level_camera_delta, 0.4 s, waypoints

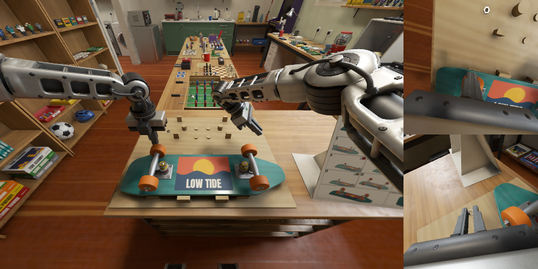R 222 360 381, 73 64 -23, -31 0 -95, 12. L -171 368 331, 0 100 0, 100 0 1, 0. Base. Head 0 45. Camera 472, 0 71 71, 100 0 0

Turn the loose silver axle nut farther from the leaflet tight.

R500500500500500500488 L516504500500500500500 B500500500 E499500
